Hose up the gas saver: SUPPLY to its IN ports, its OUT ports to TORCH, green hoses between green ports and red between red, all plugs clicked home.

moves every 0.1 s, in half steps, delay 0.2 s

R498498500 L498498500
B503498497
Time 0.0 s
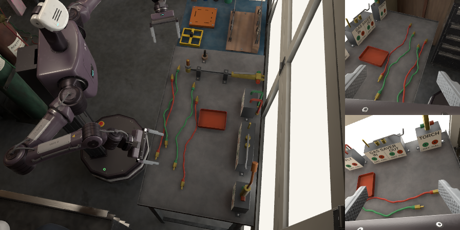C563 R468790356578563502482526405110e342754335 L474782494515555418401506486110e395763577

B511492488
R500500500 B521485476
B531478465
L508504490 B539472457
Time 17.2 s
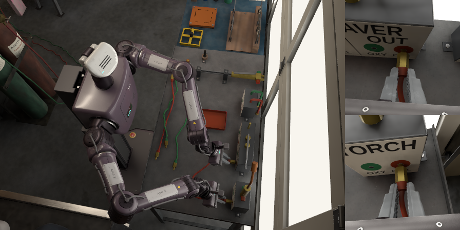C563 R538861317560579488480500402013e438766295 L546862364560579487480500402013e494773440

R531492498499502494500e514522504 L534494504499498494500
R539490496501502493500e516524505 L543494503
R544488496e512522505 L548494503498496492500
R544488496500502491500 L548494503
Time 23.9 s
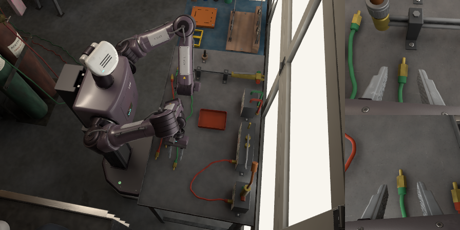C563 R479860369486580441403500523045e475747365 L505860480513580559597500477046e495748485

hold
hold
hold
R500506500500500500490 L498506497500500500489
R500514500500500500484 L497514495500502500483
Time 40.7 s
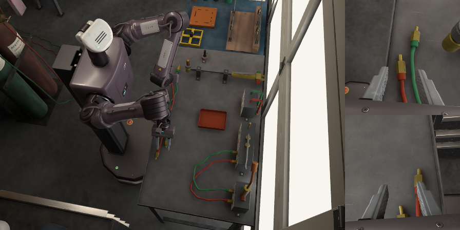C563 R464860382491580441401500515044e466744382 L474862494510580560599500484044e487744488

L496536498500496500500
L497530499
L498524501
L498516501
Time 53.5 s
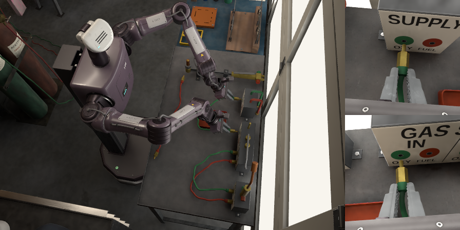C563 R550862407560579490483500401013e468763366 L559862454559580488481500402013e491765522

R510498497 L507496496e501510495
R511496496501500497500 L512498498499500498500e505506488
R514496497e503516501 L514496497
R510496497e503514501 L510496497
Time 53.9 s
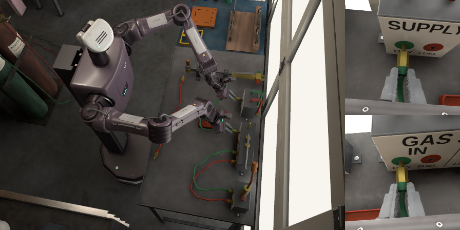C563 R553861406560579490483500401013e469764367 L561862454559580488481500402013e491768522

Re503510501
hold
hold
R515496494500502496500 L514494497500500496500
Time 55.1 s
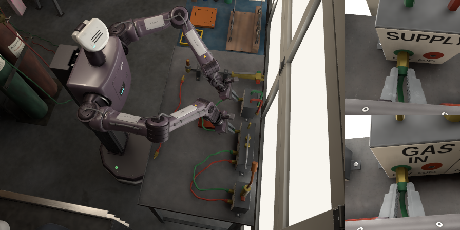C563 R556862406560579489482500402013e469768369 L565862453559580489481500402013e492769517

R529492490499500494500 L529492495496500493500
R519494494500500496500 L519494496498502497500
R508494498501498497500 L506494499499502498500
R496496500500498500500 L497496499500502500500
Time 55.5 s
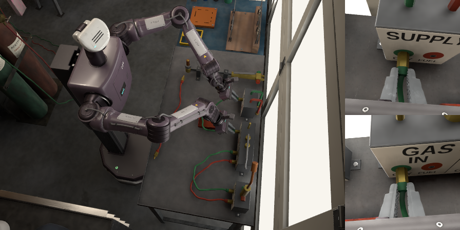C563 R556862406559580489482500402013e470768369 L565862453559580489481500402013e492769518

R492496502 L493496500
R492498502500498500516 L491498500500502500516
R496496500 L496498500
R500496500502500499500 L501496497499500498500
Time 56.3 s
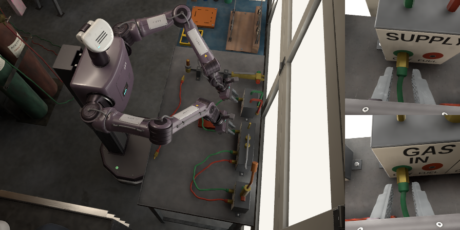C563 R556861406560580490483500401029e469767367 L565862453559580488481500402029e492768520

hold
hold
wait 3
R497486499 L497486499
R496472498 L496472500
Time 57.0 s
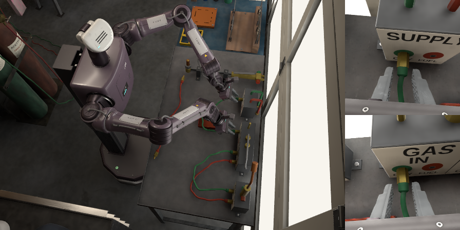C563 R556862406560580490483500401029e469767367 L565862453559580488481500402029e491768520

R485452490500508500500 L491452508500492500500
R471440482500516500500e492466493 L482442517500484500500
R452454472500526500500 L472454528500476500500e497478502
R438476464500534500500 L463476540500466500500
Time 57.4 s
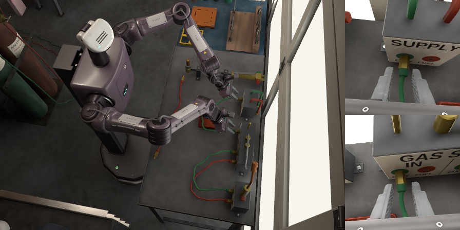C563 R554854405559580488479500402029e468763365 L564854455560580490485500401029e491766521

R432492461500538500500 L458492543500462500500
R429500460500538500503 L455498542500462500503
R425500465498538501500 L451500539503464501500
R421500467498538501505e501490511 L447500540503464501505
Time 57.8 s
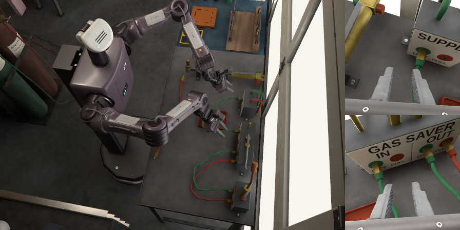C563 R541849397554580473455501411029e466758362 L556850463560580505510499400029e489762523

R418500469500538500500e500474521 L442498540500462500500e505492481
R416500470500540500506e500466528 L439500539500462500504e503476473
R413502473500540500500e500460537 L438502537500462500500e503468466
R410506475498538501503e499458542 L436504537500462500503e502466462
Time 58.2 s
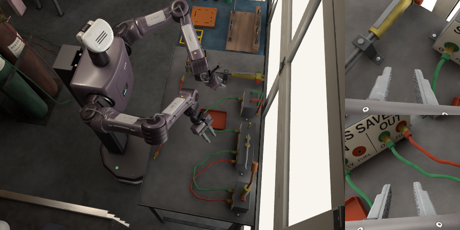C563 R524849390545580459432501427038e465755363 L544850472556580522537499407038e490762522

R408508476499538503500e496458546 L432506534501462502500e500468459
R407510479501538502503e496460549 L429508533501462502503e499470457
R408510484500538500500e495464551 L427510530500464500500e499472457
R405512487500538500500e496472549 L428512527500464500500e498474455
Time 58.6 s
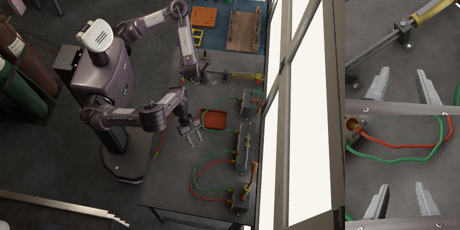C563 R505851385531580448414501450044e464746371 L530851480547580537562500421044e490754515

R409514490501536502500e501490530 L429514525500464500500e495478455
R413516492501534502500e502500520 L429514520500466500500e496480456
R416516495501534502500e503502521 L431514516501468502500e494482457
R418514498500532500500e507510512 L433516515499468503500e492482458
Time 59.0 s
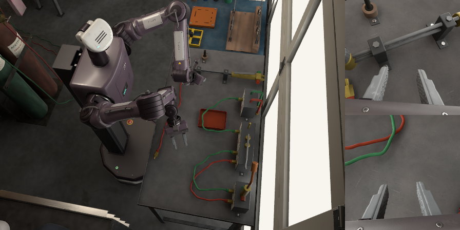C563 R485854382516580442403501475044e463739380 L514854486536580548581499441044e489748505

R422514501500530500500e511518499 L435514514498470501500e490484458
R426516503501528502500e508514507 L435514512500472500500e495494466
R430516506501528502500e504506516 L438514508500474500500e499502473
R434514505500526500500e506510510 L442514508500476500500e498502476
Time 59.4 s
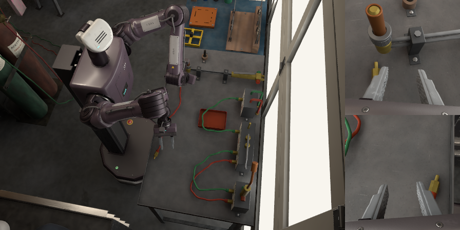C563 R468857382501580440400501499044e464741382 L500857490524580555592500461044e487743496

R450510505500518500500 L456510507500482500500e500504484
R468506504500512500500 L471506502500488500500
R485502502 L486504499
L496500500501498502500
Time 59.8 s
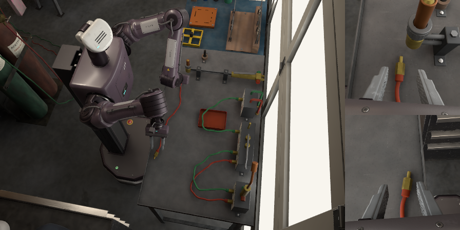C563 R455860383491580440401501515044e465743384 L489860491515580558597499476044e487743491

R497500499
hold
hold
hold
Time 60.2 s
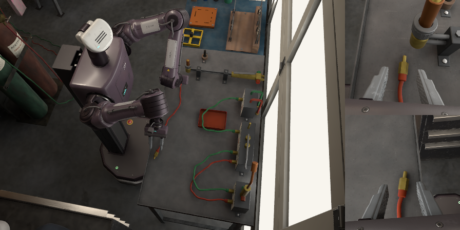C563 R454860383490580441401500517044e466744384 L488860491513580559597500478044e487744491

R501504502500502500492 L499506498500500500491
R504512502500506500487 L498514497500502500485
R503524505500510500500 L498526497500504500500
R502534503500512500500 L501534497499506498500
R501536502500510500500 L499536498
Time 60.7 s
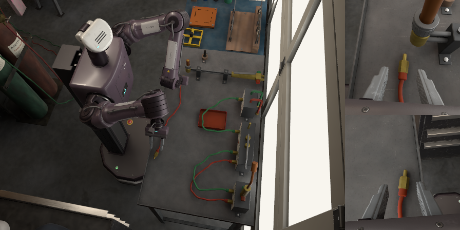C563 R455862383488580441402500520044e466745384 L488863491514580559597500477044e488746490

R499532503 L499532498
R498526501 L497524499
R497518499 L497516499
R498508501 L497508499
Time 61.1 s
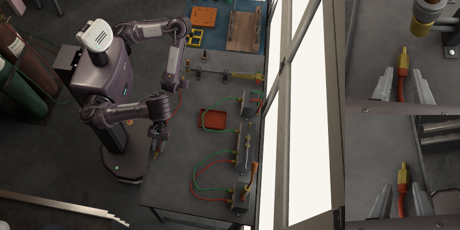C563 R455870384485580442403500525031e469752385 L489870490516580558597500475029e490752487

hold
hold
R498500501500500500469 L498500501498502501471
hold
L498500501500500500500
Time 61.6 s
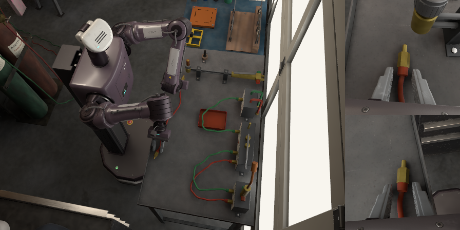C563 R455872384485580442403500525031e470754386 L489872490516580558597500475029e490754486

hold
hold
hold
hold
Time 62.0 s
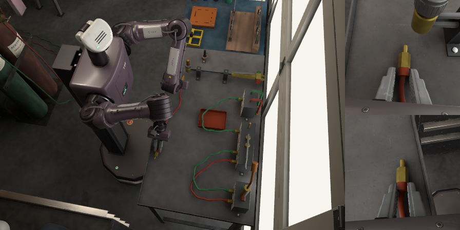C563 R455872384485580441403500525014e470754386 L488872490515580558597500474016e490754487

hold
R499490494 L497490495
R497478486 L498478488
R497460474500498500500 L500458475500502500500e486468492
R504444463500494500500e473442469 L503444466500506500500
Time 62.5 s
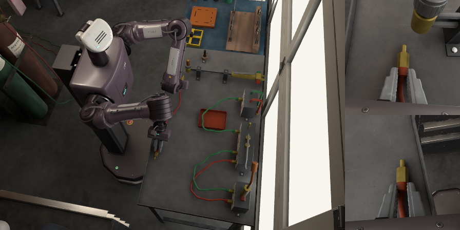C563 R455871384485580442403500525014e470753385 L489871490516580558597500474014e490753487

R517438453500486500500 L515438457502512499500
R533442449500480500500 L528440452502518499500
R552450450500472500500 L545450449500524500500
R566458453500468500500 L556458452500528500500
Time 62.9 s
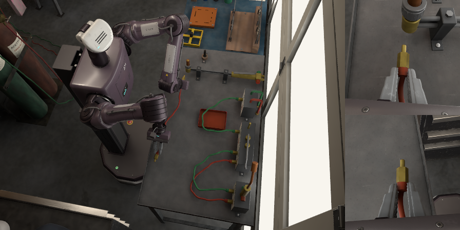C563 R457860376488580441402500520014e464742378 L490861483519580557595500469014e486745485

R571466464497466499500 L559468457500532500500
R575476473497464499500 L559478462499532498500
R574486485499462498500e493500476 L560488468499532498500e490488487
R575494494500462500500e500516463 L560494472500532500500e492492491
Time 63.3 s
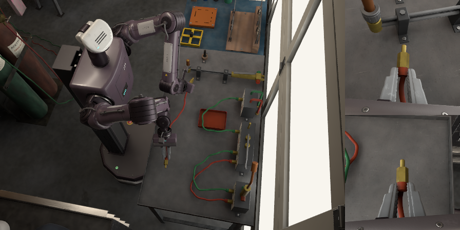C563 R471851366502580440400500497014e457732373 L502851472530580552587501450014e482738482

R576498500500464500500e504522468 L559496473500532500500e496496498
R577498509499464498500e505522472 L558498476499532498500e502500503
R574498517499462498500e507528468 L557498479499532498500e514510520
R575498522500462500500e506532467 L556498482500532500500e524522537
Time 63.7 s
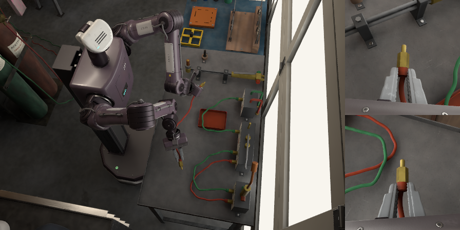C563 R489850363518580443405500469014e456734366 L515850465541580544572501431014e480736481

R573498527500464500500e506528474 L554500481500532500500e523524540
R571498531502464499500e507530475 L551500480499532498500e518522540
R570498534501464497500e505536469 L550496478499532498500e517520538
R568498535499462498500e504542468 L546498476500532500500e516522539
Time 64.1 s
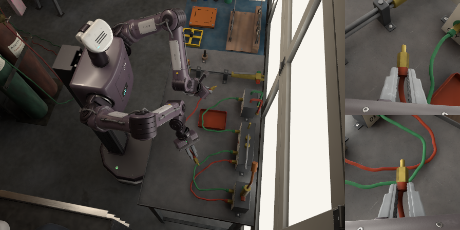C563 R506850368534580450417500444014e457739360 L528850460551580532553501415014e484739487

R565498537500462500500e504542470 L543498475500534500500e515524538
R563498538500464500500e502542471 L542498476499534498500e513524539
R561498539500464500500e504544475 L542498476499532498500e512524537
R558498541499464498500e503532485 L538498474500532500500e511526535
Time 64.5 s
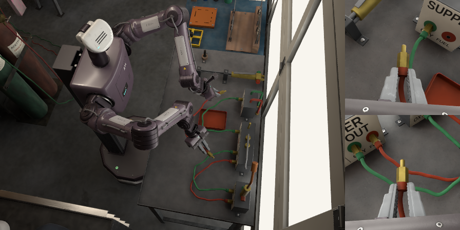C563 R521850375546580461436500423014e458747354 L539850455557580518530500405014e487744495

R555498544501462497500 L535498473500532500500e509526536
R552500546502462499500 L532500475500532500500e510530533
R549506546500464500500e510516506 L529506474499532498500e509534532
R544516544500466500500e513536502 L527518475499532498500e510540526
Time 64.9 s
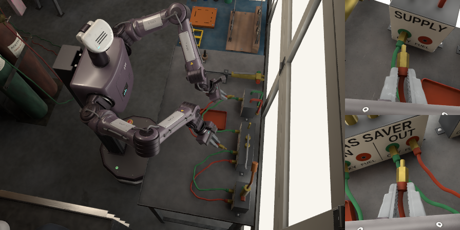C563 R535850384556579475460500409014e458754350 L549850449560580504506500400014e489748504

R532536537500472500500e514544504 L520536479500526500500e514554520
R522548527500478500500e515538510 L512548484500518500500e513562515
R511544515e513528511 L505544493e507548505
R500528504 L499528498
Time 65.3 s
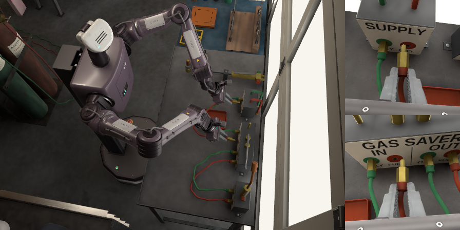C563 R545854393560580490483500401014e461759351 L555854444560580490484500401014e491757510

R496512500 L496512500500502500500
hold
hold
hold
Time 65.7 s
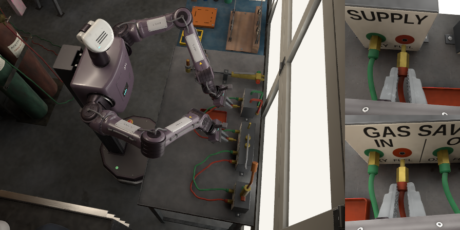C563 R547862395560580493488500401014e462764353 L556862443559580488479500402014e493763511

R503498501499498498500 L502498499
R507500500e502516499 L506498499
R509500500e503524498 L506498499
R510498497502500499500e503520498 L506498499
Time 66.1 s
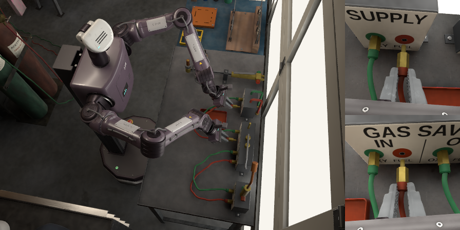C563 R547861395560579493489500401014e462764353 L556862443559580488479500402014e493763511

R511496496 L508498498
R510496497 L508498498
R511498499499500498500 L511498499499500498500
R514496497 L513496499
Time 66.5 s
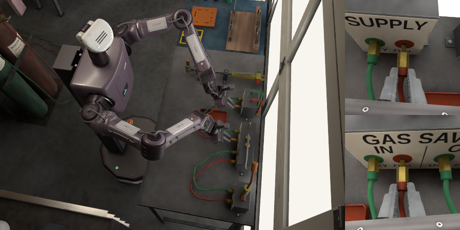C563 R550862394561579494489500401014e462767352 L559862442559580488479500402014e493764510

L511496499
R506496499501502497500
hold
hold
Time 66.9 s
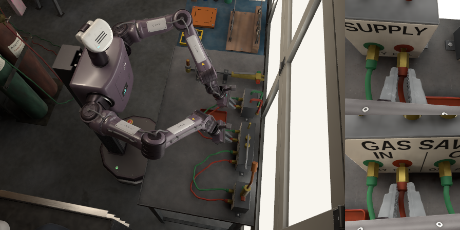C563 R552862394561579494489500401014e463767353 L560862442559580487479500402014e493765509

R518496495 L517494497498498497500e502516499
R530494492499502494500 L530494497499498494500e504526495
R538494490 L537492497498498492500e505524493
R544494489500504491500 L544492496497498490500
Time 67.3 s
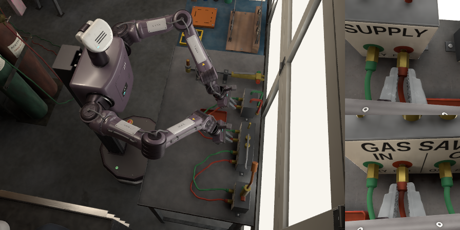C563 R553862394561579494489500401014e463768353 L561862441559580487479500402014e493766509

R541494488 L541492495
hold
L539492496
hold
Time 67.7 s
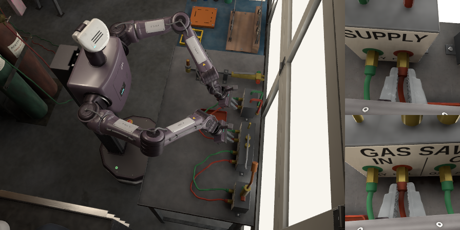C563 R554862394561579493488500401014e464769355 L563862441559580487479500402014e493769508

R537494488500500491500 L537492497
R529494490499500494500 L529494498499498494500
R519496494500498496500 L518494499498500497500
R508498498501498497500 L507496500499500498500
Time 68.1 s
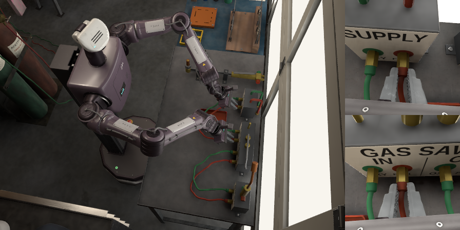C563 R554862394561579493488500401014e464769355 L563862441559580487479500402014e494769508

R496498500500498500500 L498496501500500500500
R492500502 L494498501
R492500502500498500515 L492498502500502500515
R497500502 L497498502
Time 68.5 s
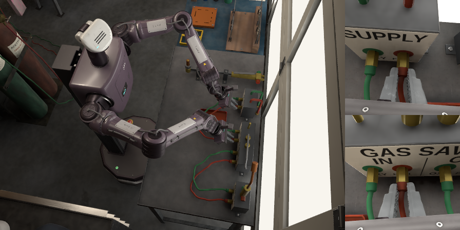C563 R554862394560579493488500401014e464768354 L563862441559580487479500402014e494768509

R500498500 L500498500500500500500
L502498499
hold
hold
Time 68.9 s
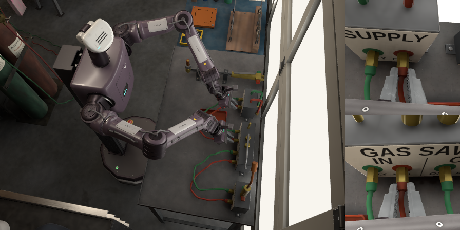C563 R554862393561579493489500401015e464768353 L563862441559580487479500402014e494768510

R497498499499500498500
L497496502
hold
R498498501
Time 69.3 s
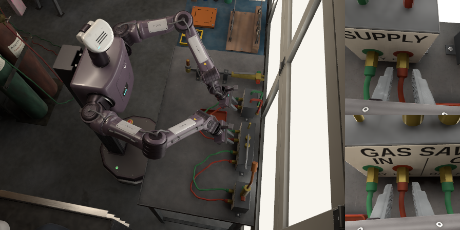C563 R554862394561579493489500401029e463768353 L563862441559580487479500402029e493768510

hold
hold
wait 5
R496488500 L494488501
R491476500 L489476501
